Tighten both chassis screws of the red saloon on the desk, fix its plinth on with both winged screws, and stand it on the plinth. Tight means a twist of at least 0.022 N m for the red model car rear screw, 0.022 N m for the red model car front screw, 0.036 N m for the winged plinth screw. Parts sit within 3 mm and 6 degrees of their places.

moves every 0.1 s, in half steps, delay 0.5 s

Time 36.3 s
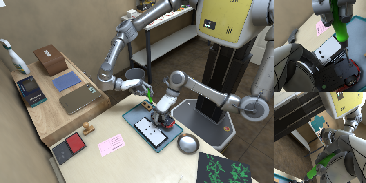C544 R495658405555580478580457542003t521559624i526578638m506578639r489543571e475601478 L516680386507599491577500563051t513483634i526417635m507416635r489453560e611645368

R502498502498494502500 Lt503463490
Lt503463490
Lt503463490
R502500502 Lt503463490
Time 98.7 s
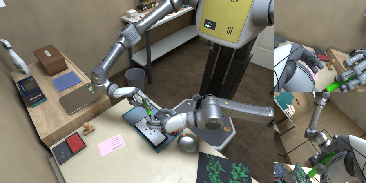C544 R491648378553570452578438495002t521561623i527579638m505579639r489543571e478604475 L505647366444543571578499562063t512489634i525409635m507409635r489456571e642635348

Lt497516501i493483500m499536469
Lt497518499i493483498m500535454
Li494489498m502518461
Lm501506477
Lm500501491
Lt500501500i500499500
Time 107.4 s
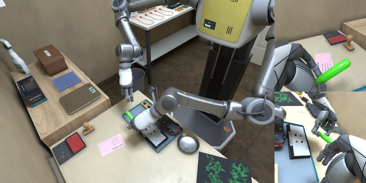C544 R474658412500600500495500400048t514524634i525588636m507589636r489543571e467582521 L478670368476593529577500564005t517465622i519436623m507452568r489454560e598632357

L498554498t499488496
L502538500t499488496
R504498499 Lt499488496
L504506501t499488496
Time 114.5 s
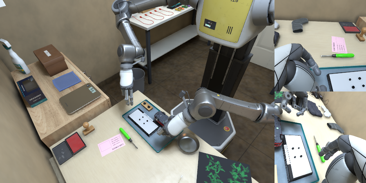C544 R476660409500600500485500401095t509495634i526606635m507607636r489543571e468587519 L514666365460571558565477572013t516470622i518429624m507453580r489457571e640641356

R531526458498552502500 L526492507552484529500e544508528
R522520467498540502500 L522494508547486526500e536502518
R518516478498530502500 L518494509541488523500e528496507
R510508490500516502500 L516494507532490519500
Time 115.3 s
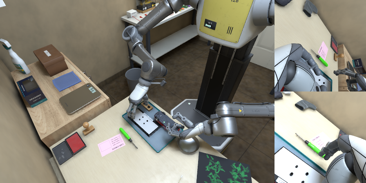C544 R486671393499600499425498433095t509495634i526606635m507607636r489543571e480616498 L523661368431499572565454561013t516470622i518429624m507453580r489457571e660646368

L500498502
hold
hold
R499498504 L501498504
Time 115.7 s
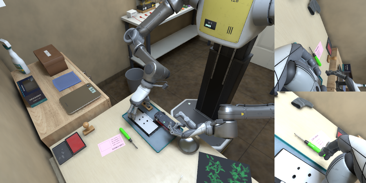C544 R487671392498600499423498437095t509495634i526606635m507607636r489543571e482619494 L525659368428483568566451557013t516470622i518429624m507453580r489457571e664644368

R497498505 L499498504
hold
hold
hold
Lt500501501i500498502
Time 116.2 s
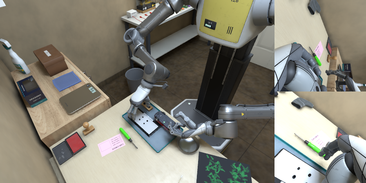C544 R487671392498600499423498437095t509495634i526606635m507607636r489543571e482619494 L525659368429483568566451557013t516470622i518429624m507453580r489457571e664644367

Lt498507507i499490508m499499512
Lt495521512i502476512m498489534
Lt494533510i504468509m499459550
Lt495531504i508472503m498440541
Li506488499m501453519
Lt499509498i504494499m502472503
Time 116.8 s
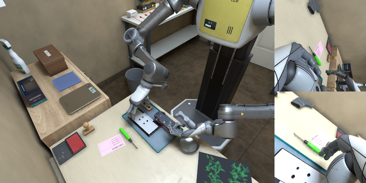C544 R487671392498600499423498437095t509495634i526606635m507607636r489543571e482619495 L524659368429483568566451557017t516472624i517425627m507453583r489457571e663645368

Lm502488499
hold
R504506499i500501500 Lt500498501i501499500m500501500
R509520492
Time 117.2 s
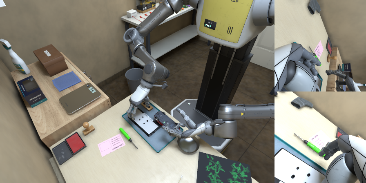C544 R487671392498600499423498437095t509495634i526606635m507607636r489543571e482619495 L524659368429483568566451557090t510505634i523391636m505405635r489457571e663645368

R512536488500498500500
R513544483498496500500
R512546486498496500500
R509542492
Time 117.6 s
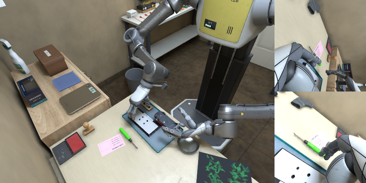C544 R487672392498600499423498437095t509495634i526607635m507607636r489543571e482619494 L524659368429483568566451557104t509510633i525390636m507388635r489457571e663645368

R506536499
R502528502
R502518502
hold
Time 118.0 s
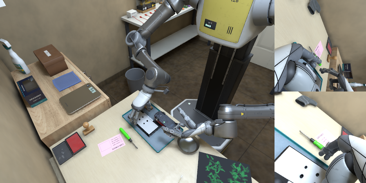C544 R489679389498600499424498435096t509495634i526607635m507607636r489543571e485622492 L524659368429483568566451557101t509507634i526390636m507391635r489457571e663645368

hold
Rt500501500i500498500m500499500
Rt501504500i500495500m500495500
hold
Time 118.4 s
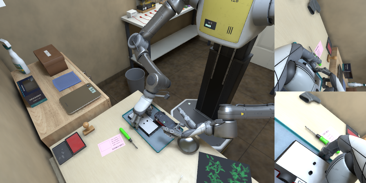C544 R490687388498600499424498435096t509495634i526607635m507607636r489543571e489626492 L524659368429483568566451557101t509507634i526390636m507391635r489457571e663645368

Rt501505500i500495500m500495500
Rt501505500i500495500m500495500
Rt501506500i500495500m500495500
Rt501507500i500495500m500495500
Rt500502501i500501500m500495500
Rt500507501i499497500m500498500
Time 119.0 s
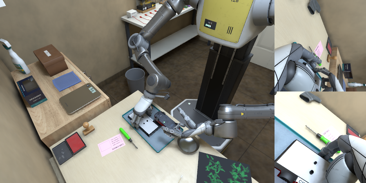C544 R490687388498600499424498435090t510496634i526603635m507603635r489543571e489626492 L524659368429483568566451557101t509507634i526390636m507391635r489457571e663645368

Rt501519501i499491501m500493500r500500498
Rt502530499i499485500m500488499r500500497
Rt502534498i499484500m500485498
Rt502533498r500500497
Rt502533498i499484500r500500497
R500498500t502533499r500500497
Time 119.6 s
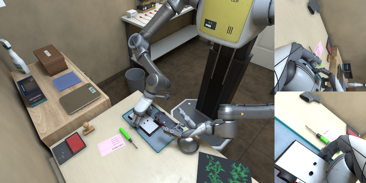C544 R490687388498600499424498435085t510498634i526599635m507600635r489543571e489626492 L524659368429483568566451557101t509507634i526390636m507391635r489457571e663645368

R498484500t502533499r500501497
R496466499t502533498m499486499r500501497e485482495
R493444497498500498500t502533498r500501497e477472496
R493430497495502493500t502533498r500501497e476470502
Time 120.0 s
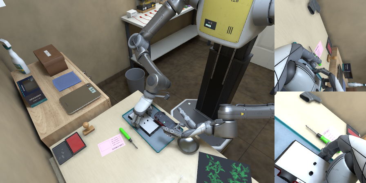C544 R490687388499600499424498435082t510500633i526598635m507599635r489544567e489626492 L524659368429483568566451557101t509507634i526390636m507391635r489457571e663645368

R491420504484506481500t502533498e477474529
R490418512473510466500t501533498r500501498
R490420520467514455500t501533498r500501499 L501498504
R492426522465516452500t501532498
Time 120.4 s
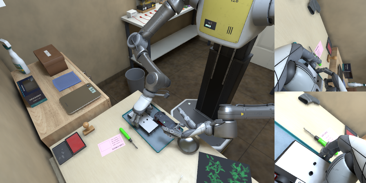C544 R489683388498600498424498435082t510500634i526598635m507599635r489544563e487625491 L524659368429483568566451557101t509507634i526390636m507391635r489457571e663645368

R493430520465516452500t501532498r500501500
R495436517463516452500t501532498e505502570
R495444515463516452500t501533498
R497454515463516452500t501533498
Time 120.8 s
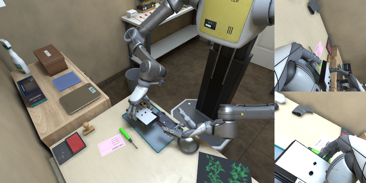C544 R488667388515598485421503439082t510501634i526598635m507599635r489546560e483620497 L524659368429483568566451557101t509507634i526390636m507391635r489457571e663644367

R498462513463516452500t501532498
R500468510463516452500t501532498
R501476508463516452500t501532498
R505484505463516452500t501532498 L499498504
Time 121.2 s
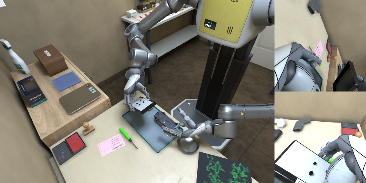C544 R488651390546576455417518447082t510501634i526598635m507599635r489547560e483620516 L524659368429483568566451557101t509507634i526390636m507391635r489457571e663645368

R507490503465516452500t501532498 L485494517
R507494503465516454500t501532498 L467490532
R505496503468514459500t501532498 L453486545
R506496501473512464500t501532498 L449486552
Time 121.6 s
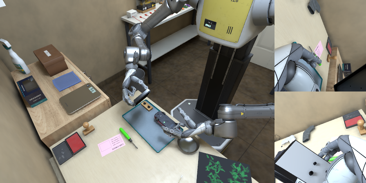C544 R488642391561542433420533449082t510501634i526598635m507599635r489547560e491627526 L524659369429483568566451557101t509507634i526390636m507391635r489457571e663645368

R506496499478510471500t501532498 L454486547
R506498499484506481500t501532498 L466490535
R504498501492504489500t501532498 L481494520
R504498499497502496500t501532498
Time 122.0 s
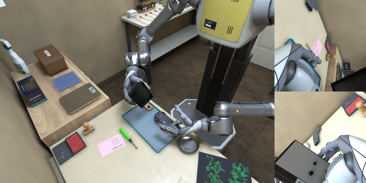C544 R489640391561508421427544448082t510501634i526598635m507599635r489547560e499634530 L520658373429483568566451557101t509507634i526390636m507391635r489457571e660648372

Rt501532498
R502498500t501532498
Rt501532498
Rt501532498
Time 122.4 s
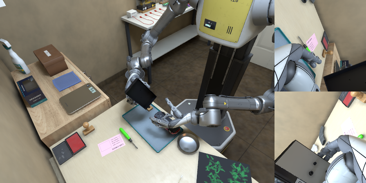C544 R489638391555485418433550446082t510501634i526598635m507599635r489547560e508641530 L511656382429483568566451557101t509507634i526390636m507391635r489457571e650655384

Rt501532498 L504498499
Rt501532498
Rt501532498
Rt501532498
Rt501532498
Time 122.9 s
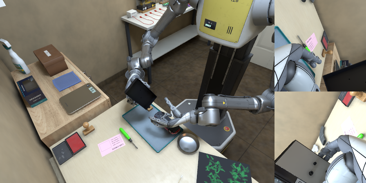C544 R489638391555485418432550446082t510501634i526598635m507599635r489547560e508641530 L510656382429483568566451557101t509507634i526390636m507391635r489457571e650655384

Rt501532498
Rt501532498 L493496507i500501500m500501500
Rt500532498 L480494522498502502500t500498500m500502500
R502498502t500532498 L468492534t500489502i499505501m500507500r500500498
Rt500532498 L463490539t500501500i500500499m500499500r501500500
Rt500532498 L464490535t500503499i500499499m500498500r500500501
Rt500532498 L473490529500500502500r500500501
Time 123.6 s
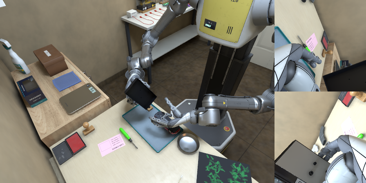C544 R489638391555485418432550446082t510501634i526598635m507599635r489547560e508641530 L511656381429483568566451557101t509507634i526390636m507391635r489457571e650655384

Rt500532498 L483492519i500499500
Rt500532498
Rt500532498
Rt500532498
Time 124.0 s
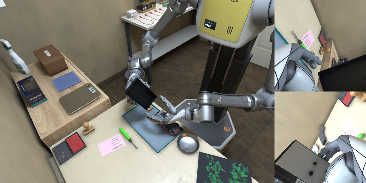C544 R489638391555485418432550446082t510501634i526598635m507599635r489547560e508641530 L505655387430483569567452556091t510501635i525394636m507395635r489457570e644657389

Rt500532498
Rt500532498 Lt501496500i500504500m500504500
Rt500532498 Lt501494500i500505500m500505500
Rt500532498 Li500505500m500505500
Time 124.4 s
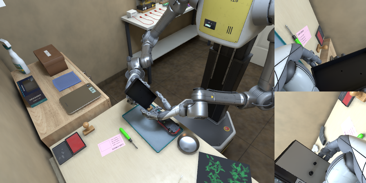C544 R489638391555485418432550446082t510501634i526598635m507599635r489547560e508641530 L500654391430482569567452556099t509506634i526391635m507391635r489457571e639658393

Rt500532498 Lt501495500i500505500m500505500
Rt500532498 Lt501494500i500505500m500505500
Rt500532498 Lt500498500i500501500m500505500
Rt500532498 Lt500493501i500503500m500503500
Rt500532498 Lt501481501i499508501m500508500r500500497
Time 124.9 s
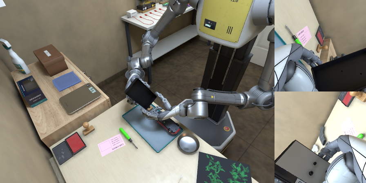C544 R489638391555485418432550446082t510501634i526598635m507599635r489547560e508641530 L500654391430482569567452556089t510501634i526396635m507396635r489457571e639658393

Rt500532498 Lt502470499i499514501m500513499
Rt500532498 Lt502468498i499515501m500515499r500500497
Rt500532498 Lt502468498i499516501m500516499r500500497
Rt500532498 Lt501469498r500500497
Rt500532498 Lt501469498r500500497
Rt500532498 Lt501469498r500499497
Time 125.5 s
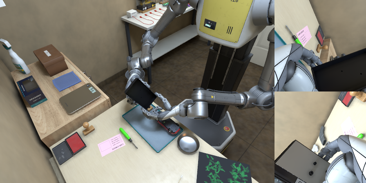C544 R489638391555485418432550446082t510501634i526598635m507599635r489547560e508641530 L500654391430482569567452556083t511498634i525399635m507399635r489457569e639658393

Rt500532498 Lt501469498r500499497
Rt499516501i499492501m500492500 Lt501468498r500499497
Rt500499500i500499500m500499500 Lt501468498r500499497
Ri500501500m500501500 Lt501469498
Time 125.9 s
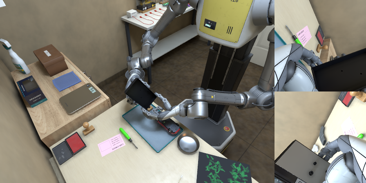C544 R489638391555485418432550446082t510501634i526599635m507599635r489547560e508641530 L500654391430482569567452556082t511498634i526399636m507399635r489457566e639658393

Lt501468498r500499499
Rt500501500i500501500m500501500 Lt501468498r500498499
Rt500499500i500501500m500501500 Lt501469498
Rt499496500i500505500m500505500 Lt501469498
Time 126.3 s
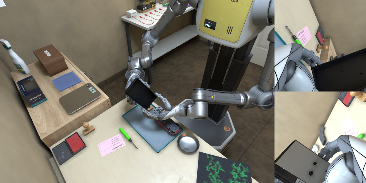C544 R489638391555485418432550446084t510499634i526599635m507600636r489547560e508641530 L500654391430482569567452556082t511498634i526399636m507399635r489455562e639658393

Rt499494500i500507500m500507500r500498505 Lt501469498
Rt500497500m500505500r500499505 Lt501469498
Ri499502500r500499506 Lt501469498
R494500511t500502500r500499506e482482513 Lt501469498
R480504534e466462535 Lt501469498
R472506548502494510500r500499504e436428549 Lt501469498
